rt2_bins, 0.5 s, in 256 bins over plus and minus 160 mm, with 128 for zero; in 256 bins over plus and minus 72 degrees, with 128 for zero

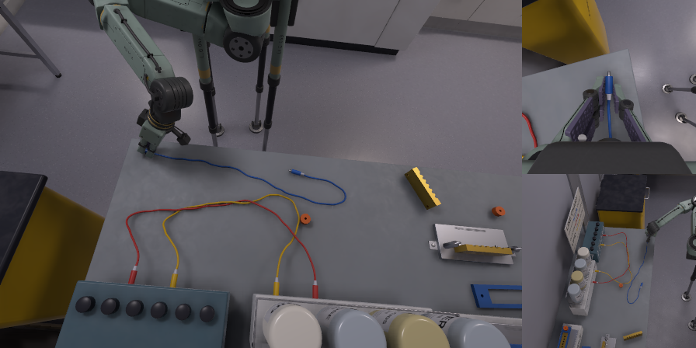R 478 -310 24, 0 -48 -88, -90 39 -21, 12. Base. Camera 887 -87 697, -39 12 -91, 14 99 7

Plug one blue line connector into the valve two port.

0 165 130 178 130 128 155 255 128 128 128
